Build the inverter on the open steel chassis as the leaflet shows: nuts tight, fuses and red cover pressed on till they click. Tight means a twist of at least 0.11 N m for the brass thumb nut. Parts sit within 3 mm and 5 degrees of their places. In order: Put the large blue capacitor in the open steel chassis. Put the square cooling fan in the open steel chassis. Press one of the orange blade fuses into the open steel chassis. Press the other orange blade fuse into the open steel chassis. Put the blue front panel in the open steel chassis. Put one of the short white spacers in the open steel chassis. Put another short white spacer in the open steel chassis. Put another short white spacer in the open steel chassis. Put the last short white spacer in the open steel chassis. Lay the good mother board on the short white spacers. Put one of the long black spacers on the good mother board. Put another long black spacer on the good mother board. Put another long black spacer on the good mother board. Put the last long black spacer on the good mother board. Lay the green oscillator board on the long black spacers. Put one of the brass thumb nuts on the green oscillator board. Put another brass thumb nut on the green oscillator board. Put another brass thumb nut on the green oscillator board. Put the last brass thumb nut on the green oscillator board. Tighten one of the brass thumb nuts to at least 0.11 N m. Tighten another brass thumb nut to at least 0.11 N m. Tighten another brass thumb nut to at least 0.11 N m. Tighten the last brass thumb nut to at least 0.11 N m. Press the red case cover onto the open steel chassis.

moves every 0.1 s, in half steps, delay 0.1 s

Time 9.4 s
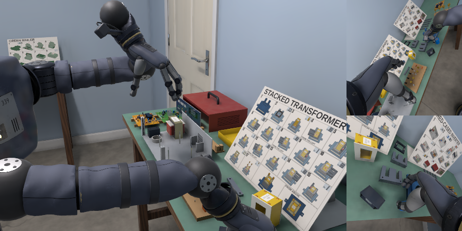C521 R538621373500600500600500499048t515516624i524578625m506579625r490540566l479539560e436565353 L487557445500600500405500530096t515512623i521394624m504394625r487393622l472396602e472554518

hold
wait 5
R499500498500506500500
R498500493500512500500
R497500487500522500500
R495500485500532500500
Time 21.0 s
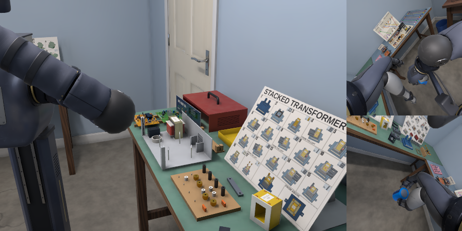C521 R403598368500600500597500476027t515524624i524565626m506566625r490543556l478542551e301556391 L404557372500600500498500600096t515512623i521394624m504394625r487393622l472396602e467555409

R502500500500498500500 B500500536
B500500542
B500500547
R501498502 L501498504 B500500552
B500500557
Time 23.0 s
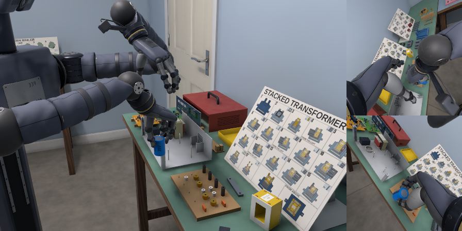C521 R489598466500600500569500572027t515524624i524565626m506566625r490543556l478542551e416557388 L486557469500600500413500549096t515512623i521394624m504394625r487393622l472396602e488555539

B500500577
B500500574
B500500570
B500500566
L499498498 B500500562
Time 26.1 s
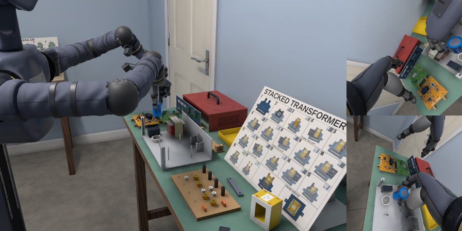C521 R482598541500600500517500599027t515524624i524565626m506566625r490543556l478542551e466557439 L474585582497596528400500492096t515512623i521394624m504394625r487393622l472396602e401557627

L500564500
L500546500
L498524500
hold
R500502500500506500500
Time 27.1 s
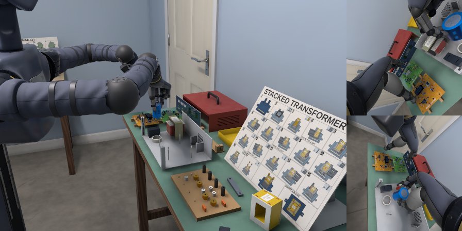C521 R482600541500600500535500594027t515524624i524565626m506566625r490543556l478542551e466555438 L474601584498596529400500492096t515512623i521394624m504394625r487393622l472396602e397561628

R497516495500554500500
R497516497500554500500
R497518497500554500500e498488526
R499516498498554500500
R499516498498554500500
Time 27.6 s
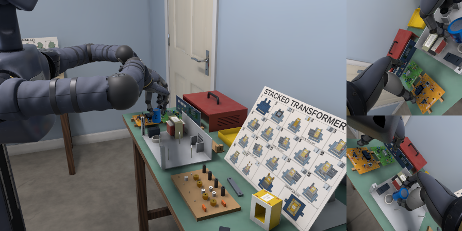C521 R481605540500600501576500565027t515524624i524565626m506566625r490543556l478542551e466553442 L474601584498596529400500492096t515512623i521394624m504394625r487393622l472396602e397562628

R497520497500552500500
R497540497500544500500
R499556498500532500500e495542528 Le500502500
R500554498500518500500e497558514
R500544498e497556505
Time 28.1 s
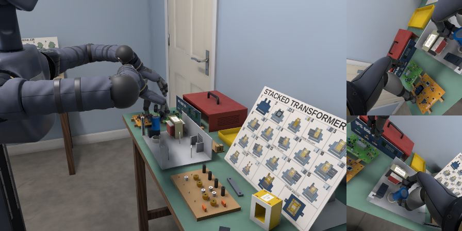C521 R481614539500600500596500527027t515524624i524565626m506566625r490543556l478542551e465558451 L474601584498596529400500492096t515512623i521394624m504394625r487393622l472396602e397562628

R498524500e498532501
hold
hold
hold
hold
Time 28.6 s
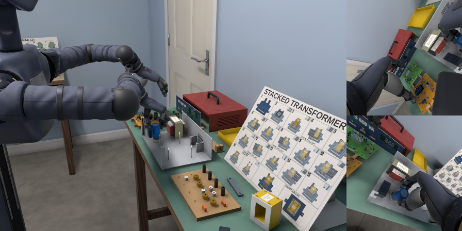C521 R481620539500600500597500525027t515524624i524565626m506566625r490543556l478542551e465565452 L474601584498596529400500492096t515512623i521394624m504394625r487393622l472396602e397562628

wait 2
R500506500
R502514500e498520501
R502516500e496532501
R500512500e496528499
hold
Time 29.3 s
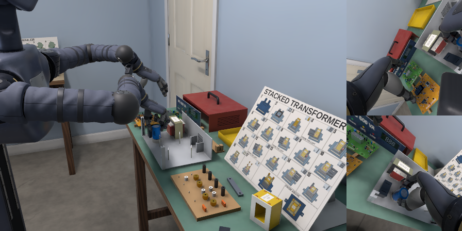C521 R481622539500600500597500525027t515524624i524565626m506566625r490543556l478542551e464569452 L474601584498596529400500492096t515512623i521394624m504394625r487393622l472396602e397562628

hold
hold
R500506498
R500510498
R500512500
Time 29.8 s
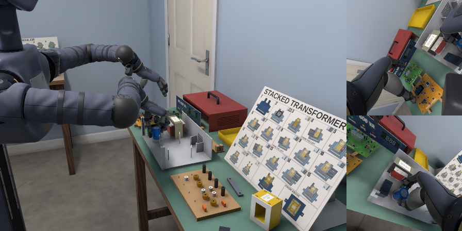C521 R481624539500600500597500525027t515524624i524566626m506566625r490543556l478542551e464571452 L474601584498596529400500492096t515512623i521394624m504394625r487393622l472396602e397562628

R498510500
hold
hold
R500500498
hold
Rt502517496i498490497m500494498
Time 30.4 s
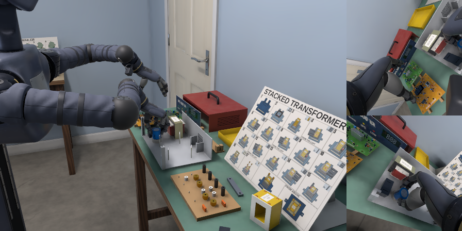C521 R481626539500600500597500525027t515524624i524566626m506566625r490543556l478542551e464572452 L474601584498596529400500492096t515512623i521394624m504394625r487393622l472396602e397562628

R500500500500498500500t501506499i499497499m500498499
Rt500499500i500501500m500501500
R499500498500498500500t500498500i500502500m500502500
Rt500497500i500503500m500503500
Rt500496500i500504500m500504500
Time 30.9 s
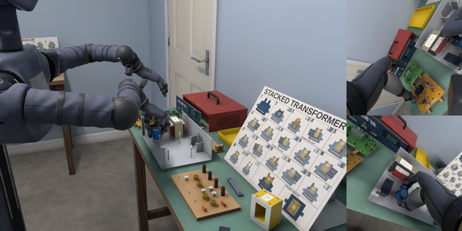C521 R481626539500600500597500526031t516522625i524568626m506568626r490543556l478542551e464572451 L474601584498596529400500492096t515512623i521394624m504394625r487393622l472396602e397562628

Rt500494500i500509500m500508500r500498503l501498502
Rt499497500i500507500r500499503l501497503
Rr500498507l500498506
R500496500r500499505
R500480500r500500504l500500503
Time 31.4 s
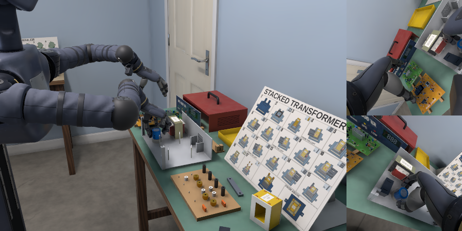C521 R481626539500600500596500526045t515517625i524577626m506576625r490541560l479539555e464572451 L474601584498596529400500492096t515512623i521394624m504394625r487393622l472396602e397562628

R500462500r500500502l501500502
R500454500r500500502
R500458500l500500502
R500474500r500499501l500500501
hold
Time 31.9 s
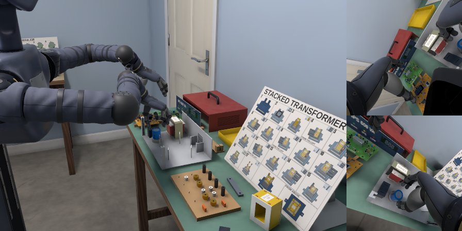C521 R481617539500600500596500526045t515517625i524577626m506577625r490541565l479539559e464568451 L474601584498596529400500492096t515512623i521394624m504394625r487393622l472396602e397562628

hold
hold
Rt500499500i499501500m500499499
Rt500493501i498508501m500489495
Rt500483501i495519501m499475480
Rt500476499i494524498m500470460
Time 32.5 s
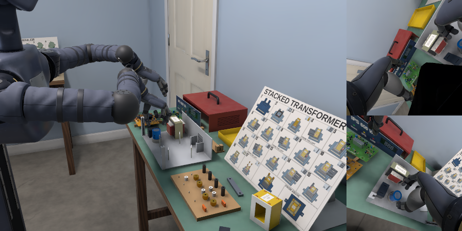C521 R481616539500600500596500526048t515513625i523583627m506569622r490540566l479539559e464568451 L474601584498596529400500492096t515512623i521394624m504394625r487393622l472396602e397562628

Rt501479497i494518496m501482462
Rt500487497i496509497m501494474
Rm500499489
Rm500499494
hold
